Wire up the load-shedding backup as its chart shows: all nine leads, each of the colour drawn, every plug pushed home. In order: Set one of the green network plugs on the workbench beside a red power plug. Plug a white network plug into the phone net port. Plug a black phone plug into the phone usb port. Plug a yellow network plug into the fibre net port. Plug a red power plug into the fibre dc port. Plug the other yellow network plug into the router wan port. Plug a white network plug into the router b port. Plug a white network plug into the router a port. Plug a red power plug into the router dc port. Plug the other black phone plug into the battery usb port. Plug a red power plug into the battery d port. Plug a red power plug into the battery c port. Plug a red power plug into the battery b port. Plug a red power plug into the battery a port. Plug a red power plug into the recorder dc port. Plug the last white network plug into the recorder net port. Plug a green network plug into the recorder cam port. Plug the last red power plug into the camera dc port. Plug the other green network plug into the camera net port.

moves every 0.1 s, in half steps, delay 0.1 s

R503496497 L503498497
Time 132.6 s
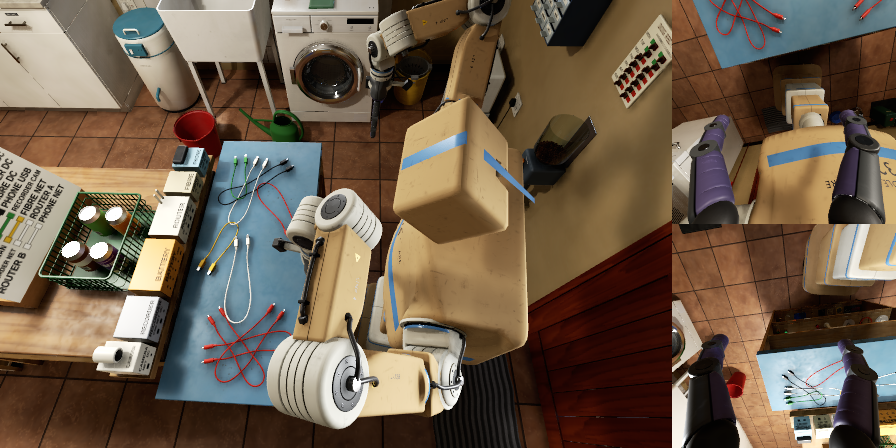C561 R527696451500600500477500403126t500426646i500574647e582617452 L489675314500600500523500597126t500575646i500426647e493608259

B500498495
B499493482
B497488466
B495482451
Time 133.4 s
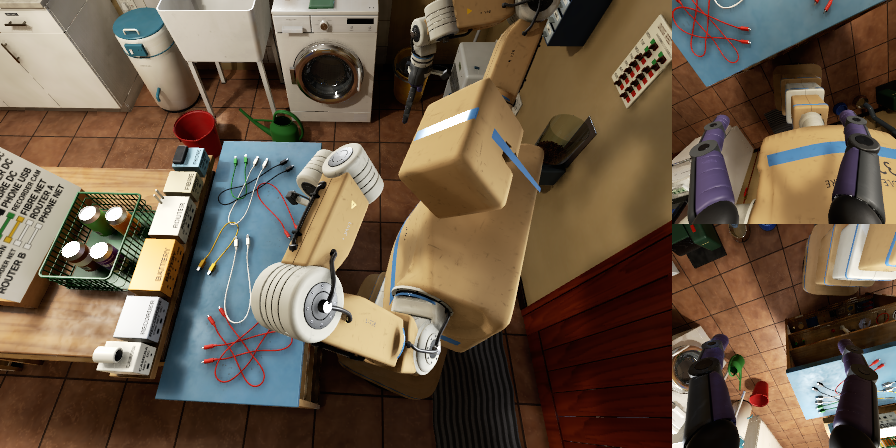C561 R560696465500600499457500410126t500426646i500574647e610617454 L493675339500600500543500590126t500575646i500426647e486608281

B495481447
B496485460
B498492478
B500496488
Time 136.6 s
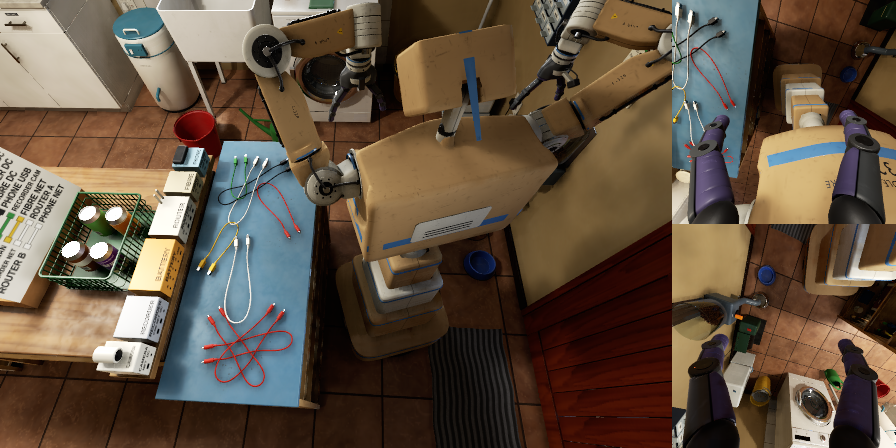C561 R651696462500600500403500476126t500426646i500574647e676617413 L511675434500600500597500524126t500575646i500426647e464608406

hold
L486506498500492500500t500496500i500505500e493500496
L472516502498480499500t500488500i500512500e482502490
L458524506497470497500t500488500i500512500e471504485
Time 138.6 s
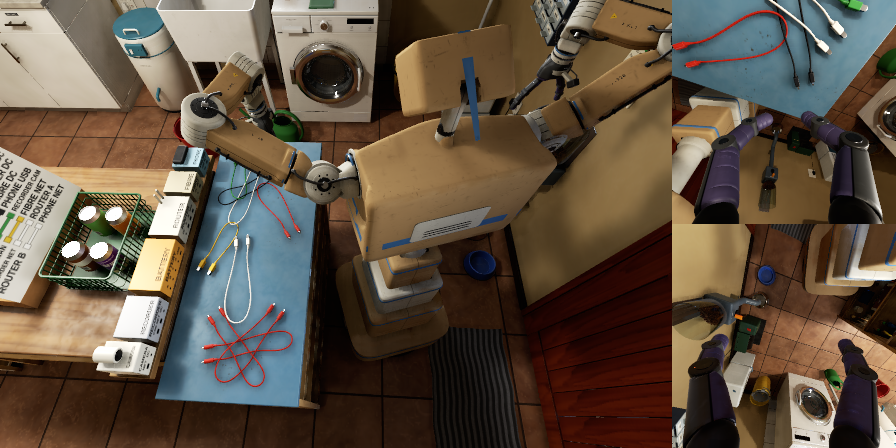C561 R650696462500600500403500476126t500426646i500574647e676617413 L443720448517598506459501591030t500526647i500479647e424638391

L416552514505436497500t500495500i500501500e476556485
L417552515507436498500t500498500i500499500e481554488
L415552516507436498500e484556491
L417552515506436500500e488550495
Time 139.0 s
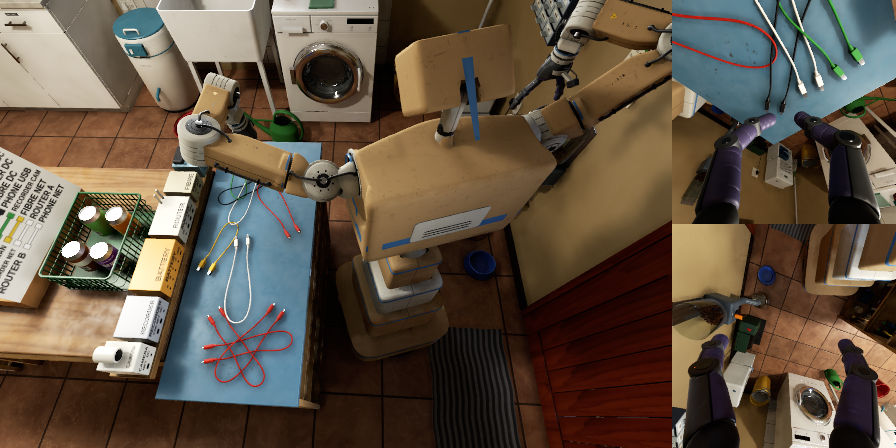C561 R650696462500600500403500476126t500426646i500574647e676617413 L425732452514598517422501562021t500520646i500482646e419649388

L417552515506436500500e491544498
L422548516507438501500e494534500
L426544515507442501500e499528510
L438538513507452501500e501522511
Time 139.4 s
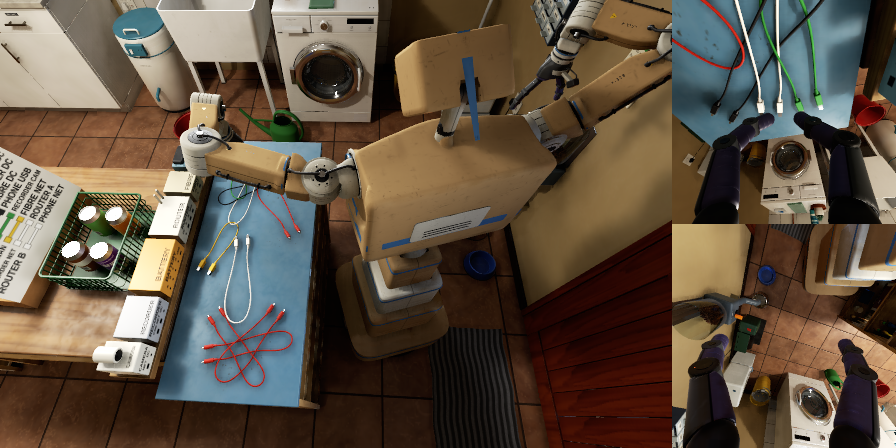C561 R650695462500600500403500476126t500426646i500574647e676617413 L407743455506597525402501521022t500520646i500481647e417659387

L447532512507458501500
L460524510506466502500
L472516507505476504500
L488506505503488503500
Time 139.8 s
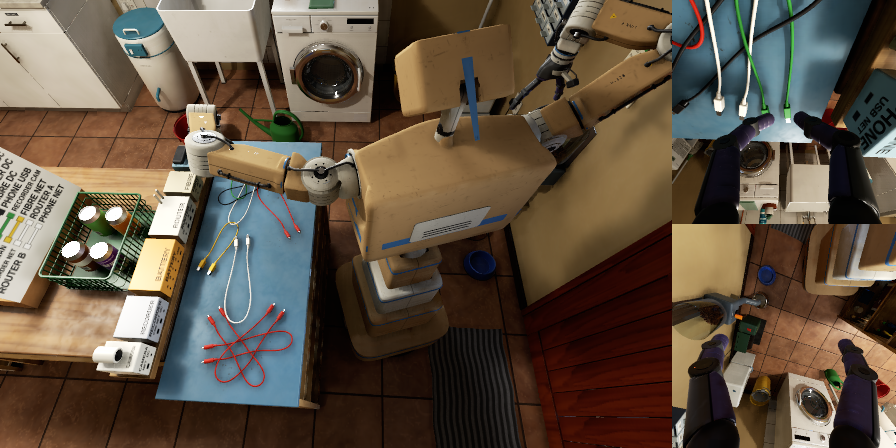C561 R650696462500600500403500476126t500426646i500574647e676617413 L396751457498596528400500492022t500520646i500481647e418663390

hold
hold
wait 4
L504494498
hold
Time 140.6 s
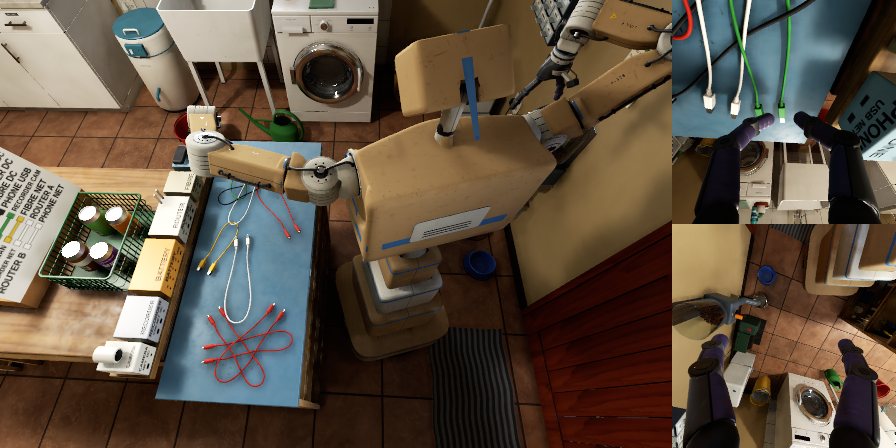C561 R650696462500600500403500476126t500426646i500574647e676617413 L395751458497596529401500489022t500520646i500481647e418664390

hold
hold
L503510508500500506500
L503524518498500511500t500499500i500501500
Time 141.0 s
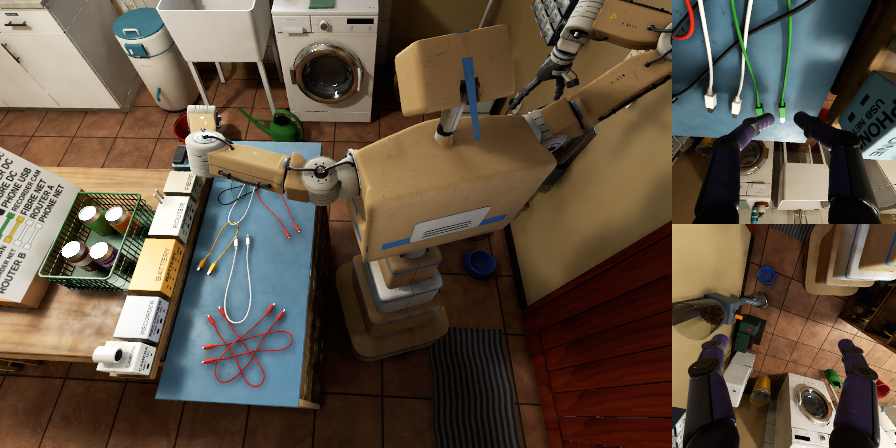C561 R650696462500600500403500476126t500426646i500574647e676617413 L395751458496596529401500489022t500520646i500481647e418664390

L503540530498500517500
L504550532500500518500
L503546524499500513500
L501532511
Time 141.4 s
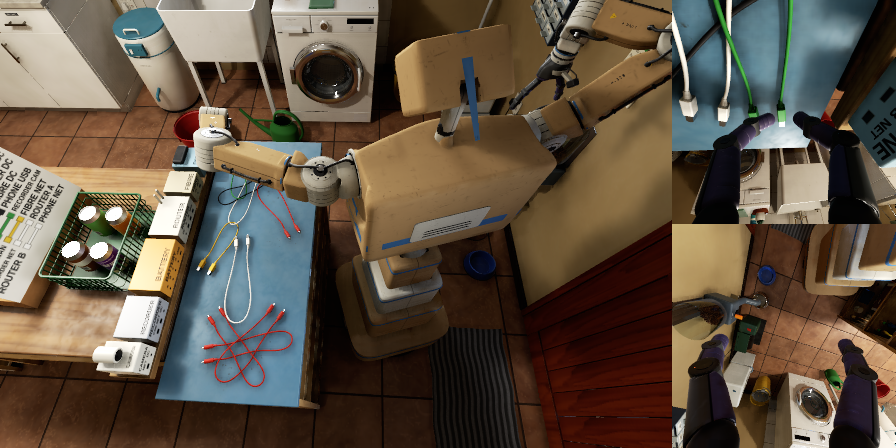C561 R650696462500600500403500476126t500426646i500574647e676617413 L395759464487595528401489489021t500519646i500482647e420667397

L503516503500500503500
hold
Li500498500
Lt500499500i500499501
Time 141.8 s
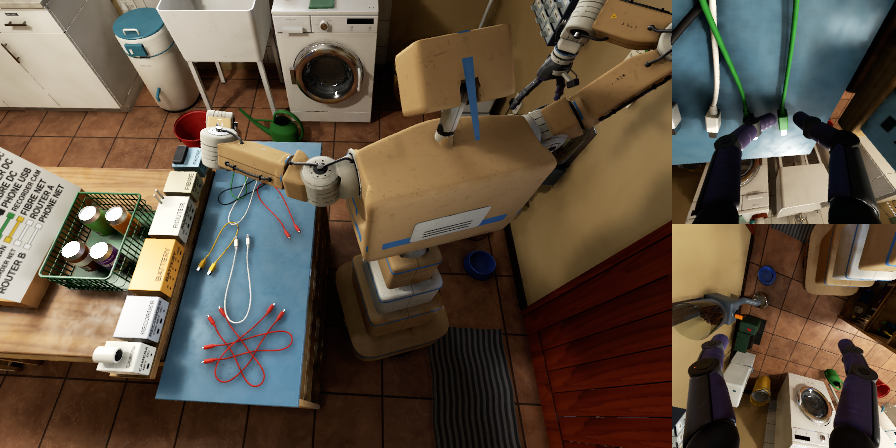C561 R650696462500600500403500476126t500426646i500574647e676617413 L395764465484595528401487489019t500519646i500484646e421670400

Lt500494498i500506498
Lt500488495i500516494
Lt500482492i500525488
Lt500488495i500518492
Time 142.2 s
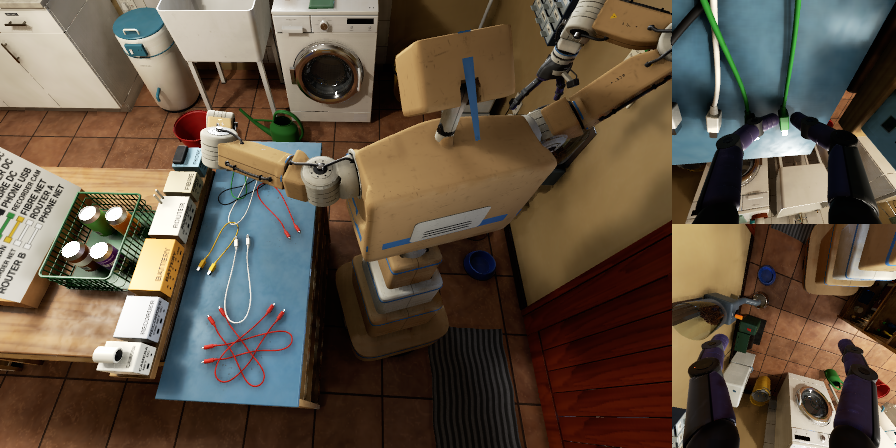C561 R650696462500600500403500476126t500426646i500574647e676617413 L395764466484595528401487489009t500514644i500488645e421670400

Lt500492497i500511496
Lt500488495i500516493
Lt500493497i500509496
Lt500494498i500507497
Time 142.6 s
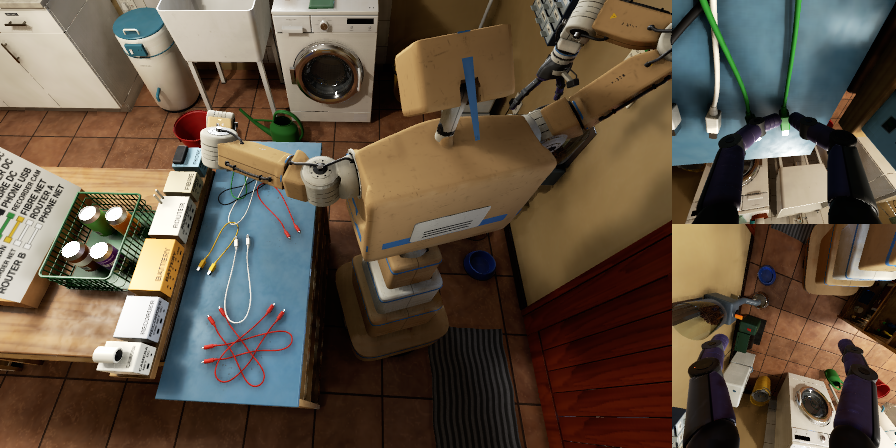C561 R650696462500600500403500476126t500426646i500574647e676617413 L395764465484595528401487489007t500513644i500490644e421670400

hold
Li500509497
Lt500491497i500512495
L501496498t500487495i500517492
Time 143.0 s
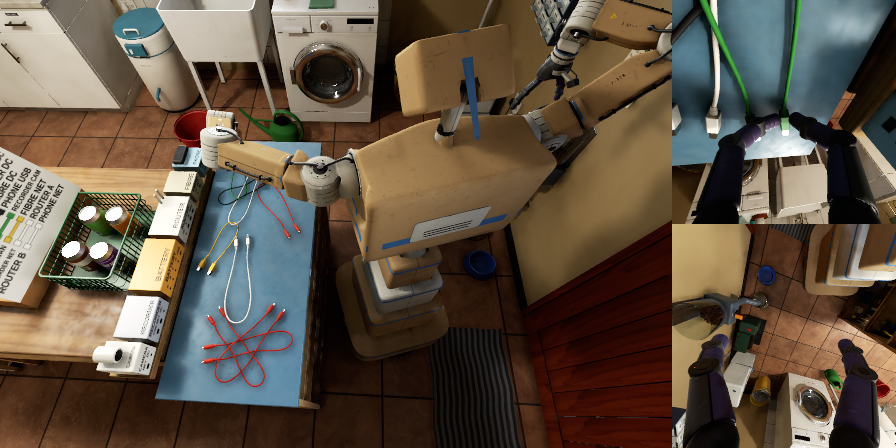C561 R650696462500600500403500476126t500426646i500574647e676617413 L395764465484595528401487489007t500514645i500489645e421670400

L501482498t500483492i500523488
L501462496502500501500t500484492i500522488
L503436487504498498500t500491496i500514494
L507418474507498495500t500493497i500511495
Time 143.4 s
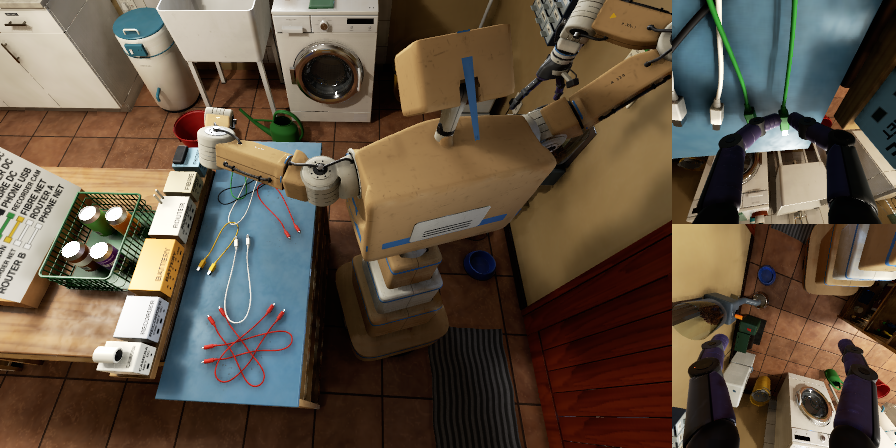C561 R650696462500600500403500476126t500426646i500574647e676617413 L395759465484595528402486489006t500512644i500489645e421668399

L509404457511498491500t500491496i500515493
L513396440516496488500t500488494i500518491
L515392431518496486500t500485493i500521489
L517394429519496485500t500483492i500524487
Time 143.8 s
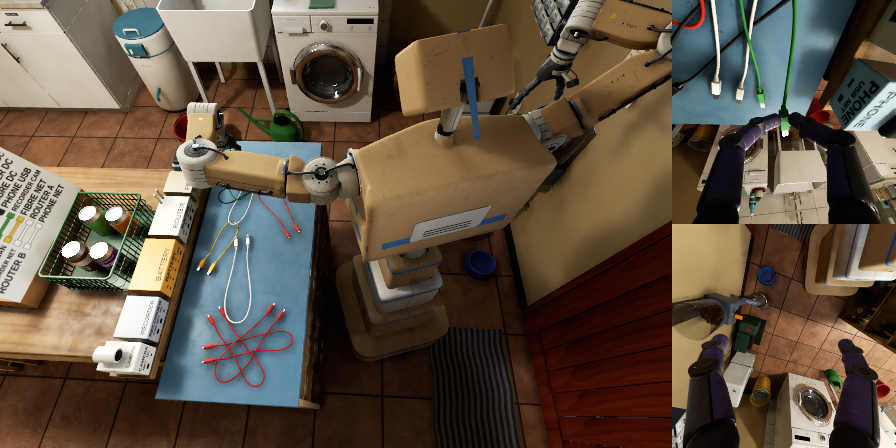C561 R650696462500600500403500476126t500426646i500574647e676617413 L398739455489592537401494486006t500513644i500489645e416662381

L516396434520498483500t500481490i500527484
L514396438520498483500t500481490i500529483
L512402447522500484500t500479490i500530483
L510414458522502484500
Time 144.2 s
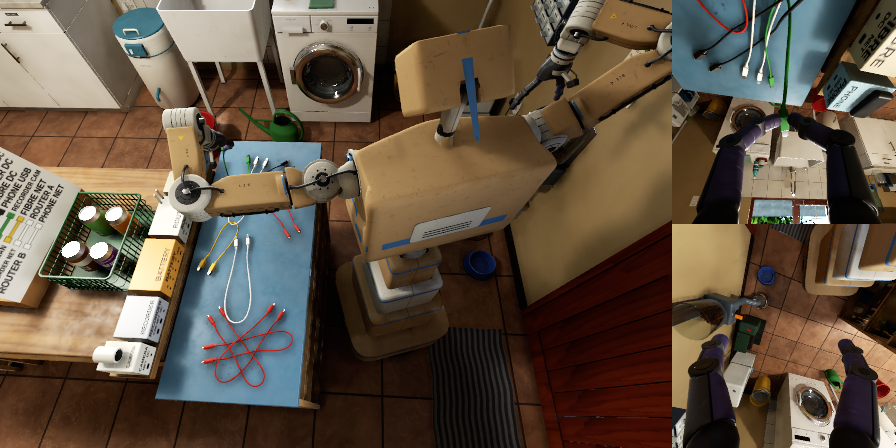C561 R650695462500600500403500476126t500426646i500574647e676617413 L401717442497586551402507484006t500512644i500490644e415665359

L509416463522502484500
L508412464523502483500
L506408466526504483500
L506404466530508484500
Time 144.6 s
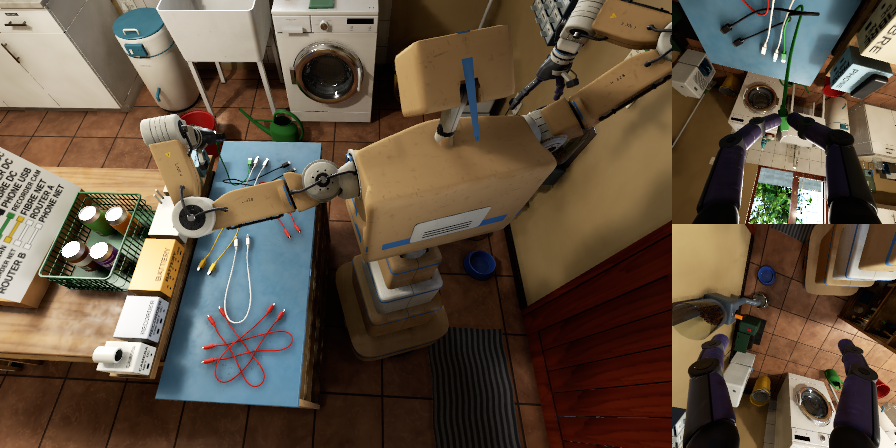C561 R650696462500600500403500476126t500426646i500574647e676617413 L402699435507576565403520487005t500512645i500489645e418669349

L505400470534508482500
L505400476536510481500e513484467
L504402477534512482500e511476470
L503404479534514485500e508476478
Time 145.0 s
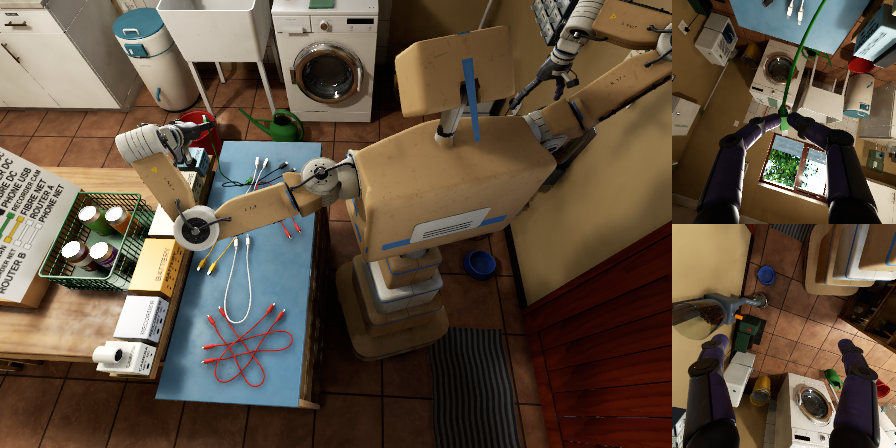C561 R650696462500600500403500476126t500426646i500574647e676617413 L403678429520556580406534500005t500512645i500490645e420666341

L503404481536514486500e510476482
L503410481535514488500e509478484
L505418483530514490500e506478490
L503436487524512491500e504482493
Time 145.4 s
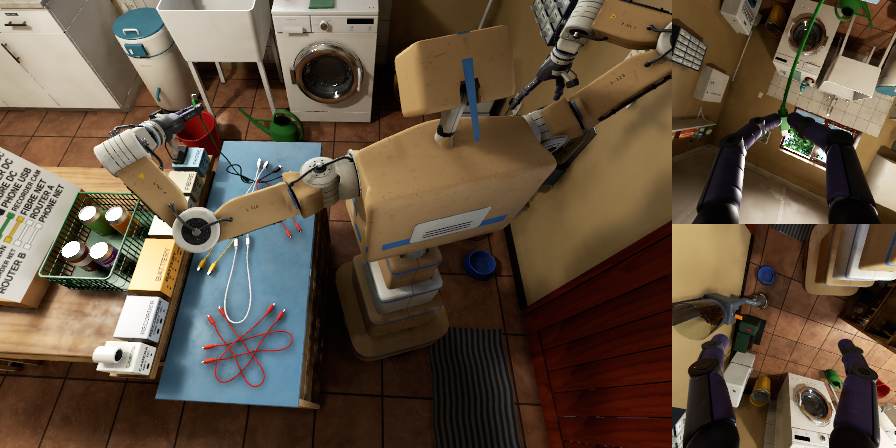C561 R650695462500600500403500476126t500426646i500574647e676617413 L404658426533533589410540519005t500512645i500490645e423660337

L504456490518508495500
L502476494510504498500
hold
hold
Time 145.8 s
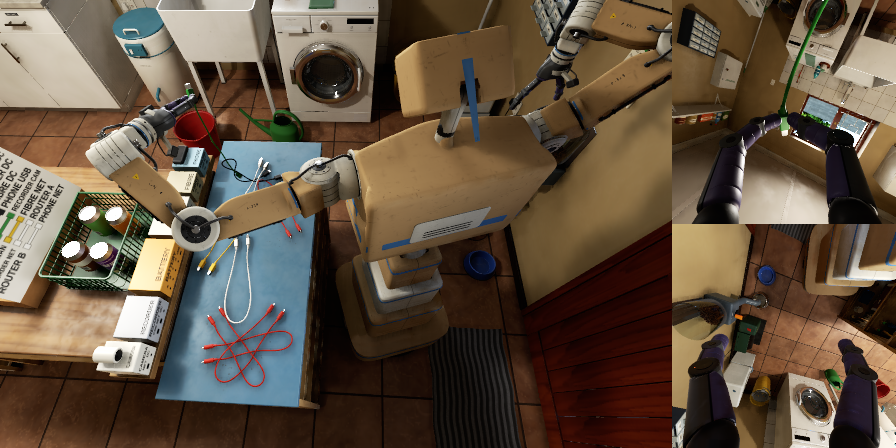C561 R650695462500600500403500476126t500426646i500574647e676617413 L404651424538522590413541527005t500512645i500490645e423658336

hold
hold
hold
hold
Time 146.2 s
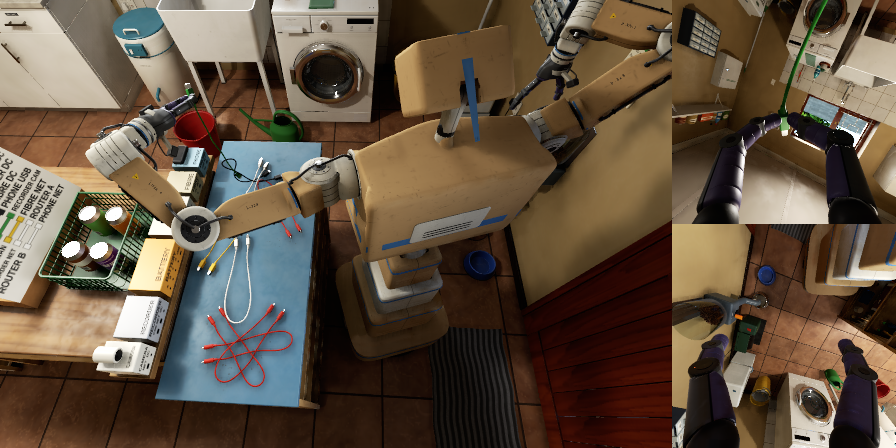C561 R650695462500600500403500476126t500426646i500574647e676617413 L404651425538522590413541527005t500512645i500490645e423658336

hold
hold
hold
hold
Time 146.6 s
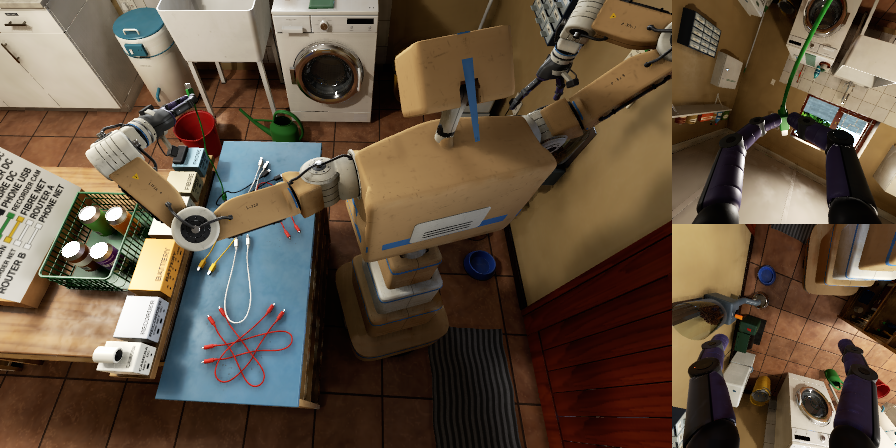C561 R650695462500600500403500476126t500426646i500574647e676617413 L404651425538522590413541527005t500512645i500490645e423658336

hold
hold
hold
hold
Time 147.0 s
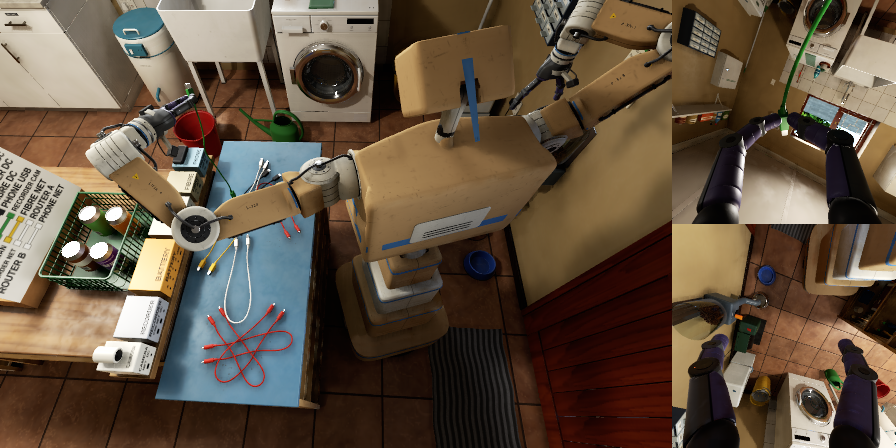C561 R650695462500600500403500476126t500426646i500574647e676617413 L404651425538522590413541527005t500512645i500490645e423658336

hold
hold
hold
hold
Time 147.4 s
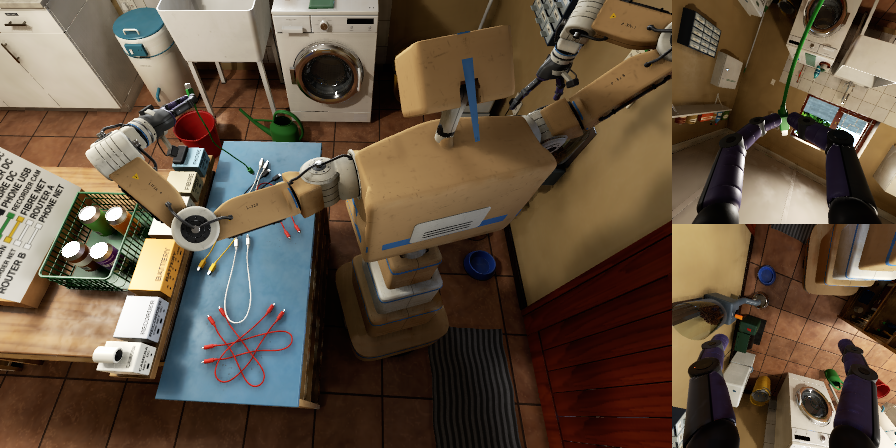C561 R650695462500600500403500476126t500426646i500574647e676617413 L404651425538522590413541527005t500512645i500490645e423658336

hold
hold
hold
hold
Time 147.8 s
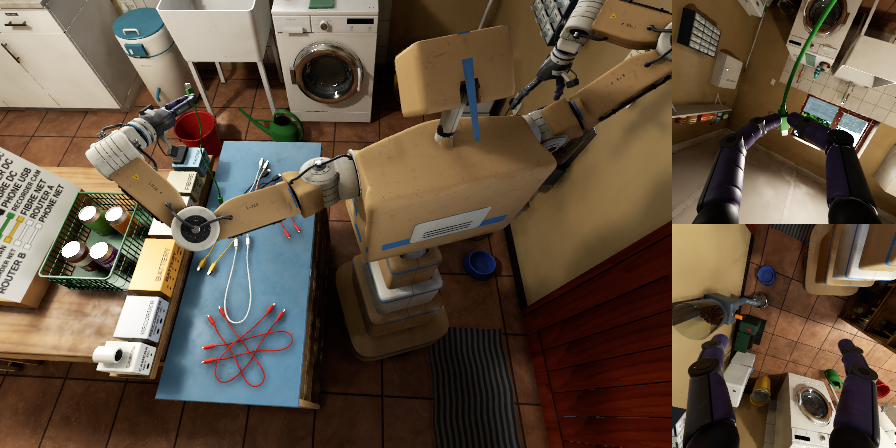C561 R650695462500600500403500476126t500426646i500574647e676617413 L404651425538522590413541527005t500512645i500490645e423658336

hold
hold
hold
hold
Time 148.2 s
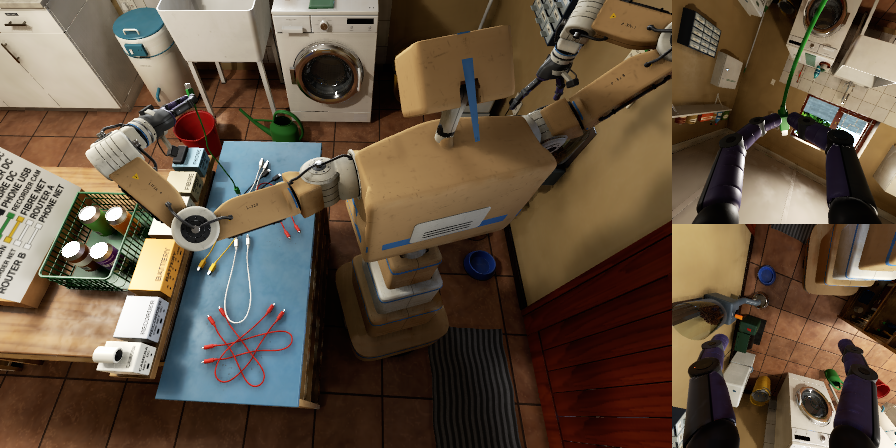C561 R650695462500600500403500476126t500426646i500574647e676617413 L404651425538522590413541527005t500512645i500490645e423658336

hold
hold
hold
hold
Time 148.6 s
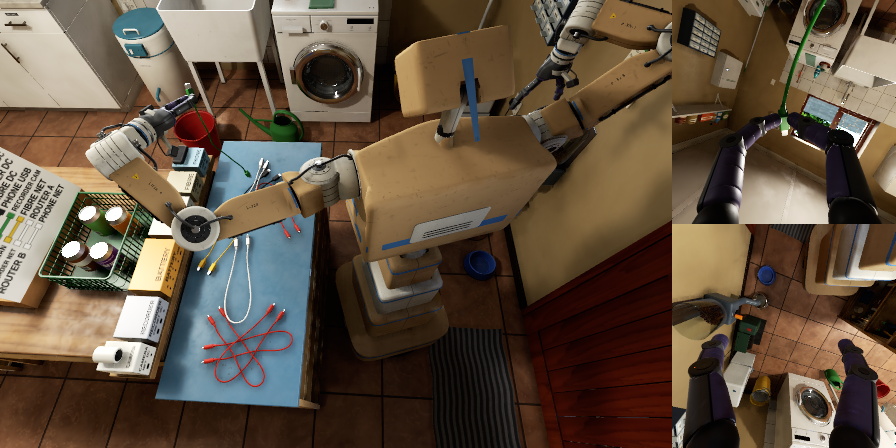C561 R650695462500600500403500476126t500426646i500574647e676617413 L404651425538522590413541527005t500512645i500490645e423658336

hold
hold
hold
hold
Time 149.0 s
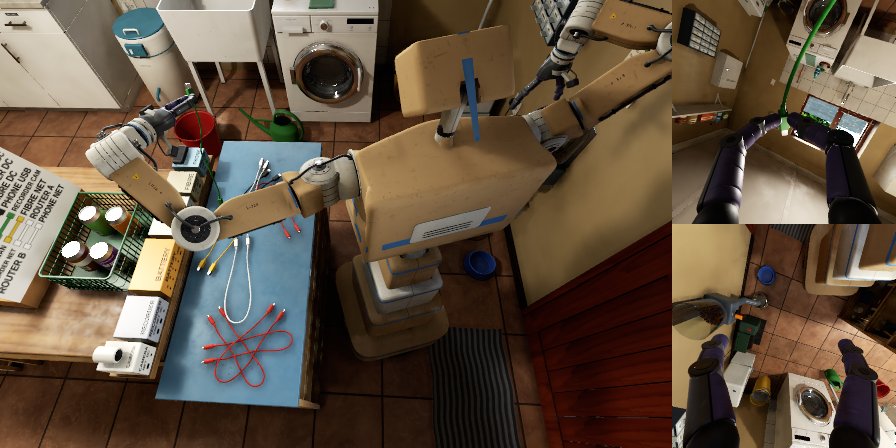C561 R650695462500600500403500476126t500426646i500574647e676617413 L404651425538522590413541527005t500512645i500490645e423658336

hold
hold
hold
hold
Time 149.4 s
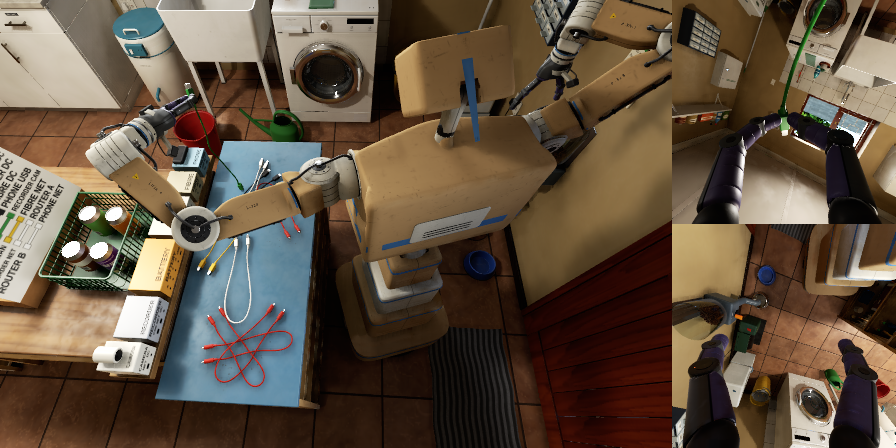C561 R650695462500600500403500476126t500426646i500574647e676617413 L404651425538522590413541527005t500512645i500490645e423658336

hold
hold
hold
hold
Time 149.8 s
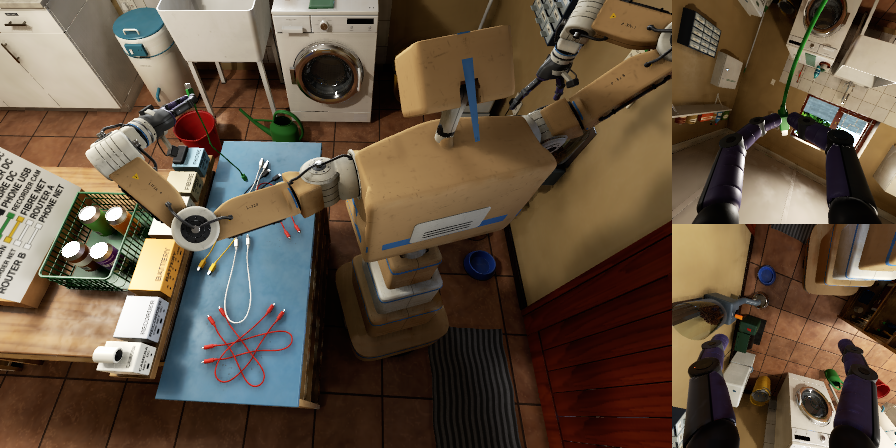C561 R650695462500600500403500476126t500426646i500574647e676617413 L404651425538522590413541527005t500512645i500490645e423658336

hold
hold
hold
hold
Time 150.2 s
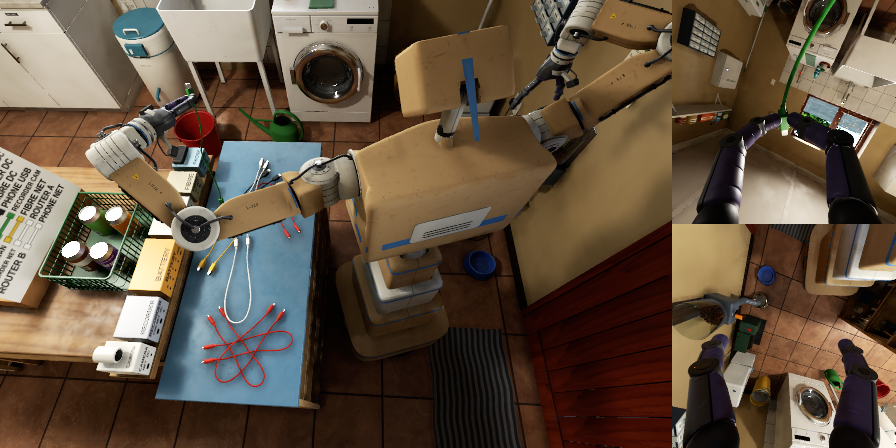C561 R650695462500600500403500476126t500426646i500574647e676617413 L404651425538522590413541527005t500512645i500490645e423658336

hold
hold
hold
hold
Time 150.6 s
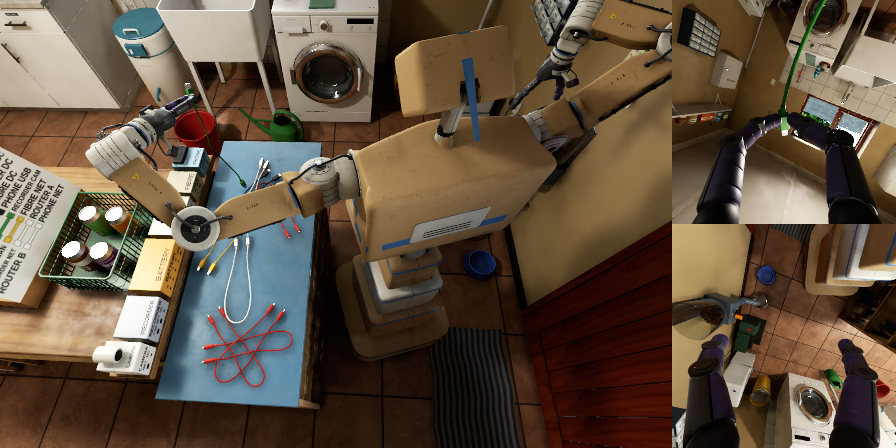C561 R650695462500600500403500476126t500426646i500574647e676617413 L404651425538522590413541527005t500512645i500490645e423658336

hold
hold
hold
hold
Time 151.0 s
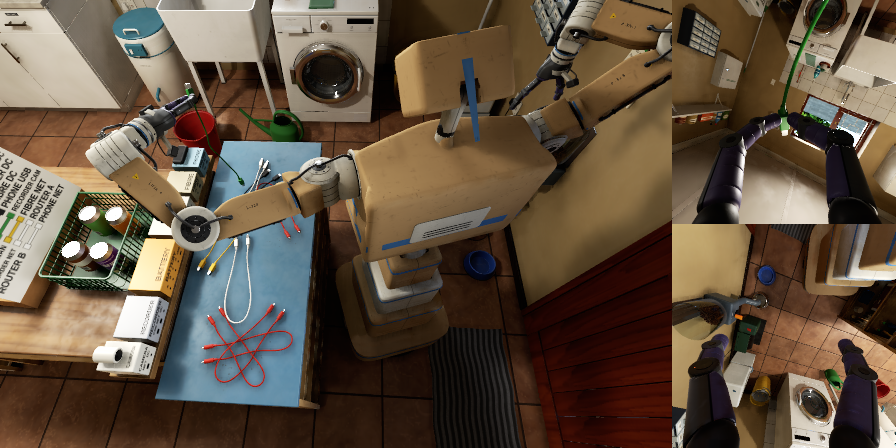C561 R650695462500600500403500476126t500426646i500574647e676617413 L404651425538522590413541527005t500512645i500490645e423658336

hold
hold
hold
hold
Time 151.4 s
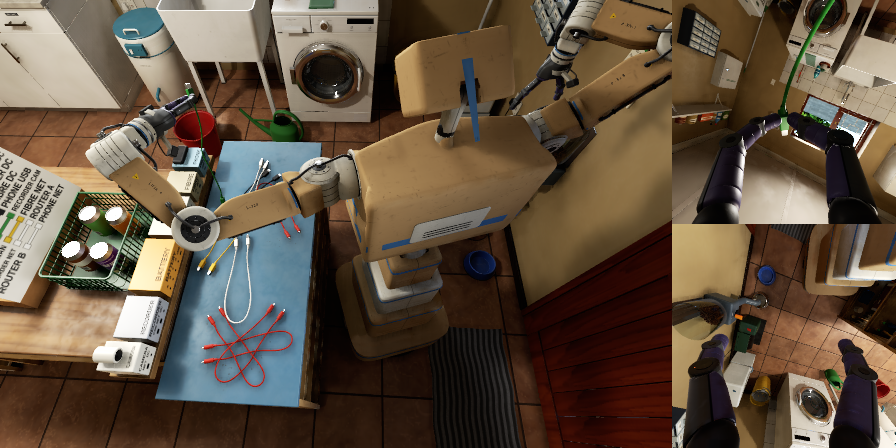C561 R650695462500600500403500476126t500426646i500574647e676617413 L404651425538522590413541527005t500512645i500490645e423658336

hold
hold
hold
hold
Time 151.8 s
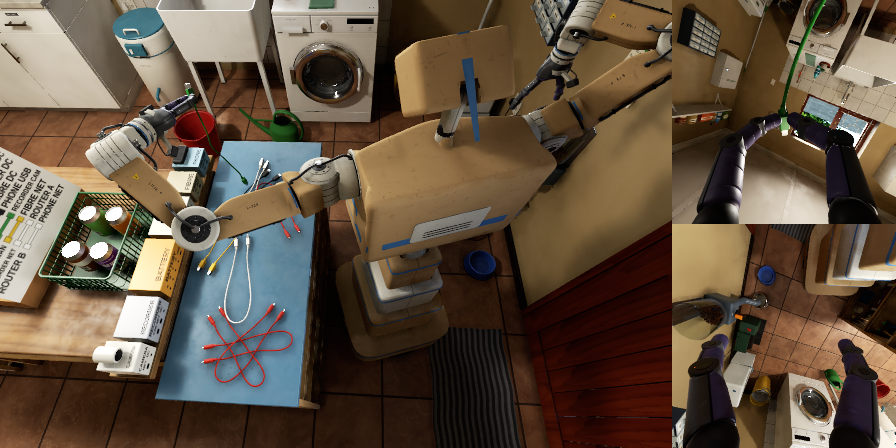C561 R650695462500600500403500476126t500426646i500574647e676617413 L404651425538522590413541527005t500512645i500490645e423658336

hold
hold
hold
hold
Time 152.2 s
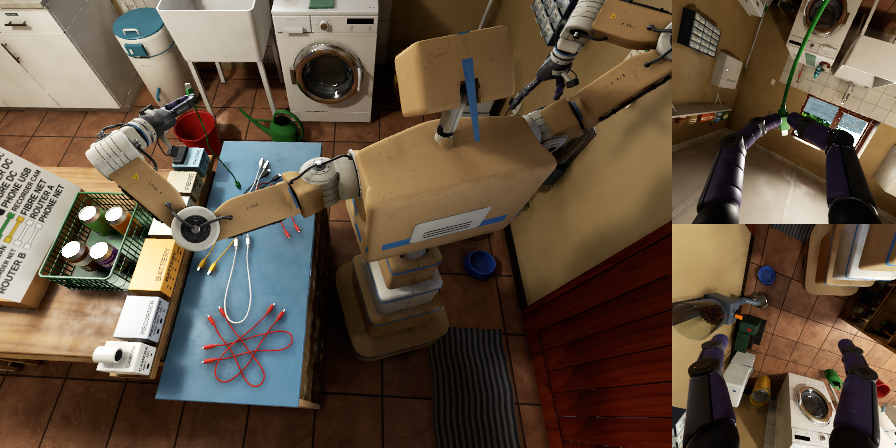C561 R650695462500600500403500476126t500426646i500574647e676617413 L404651425538522590413541527005t500512645i500490645e423658336

hold
hold
hold
hold
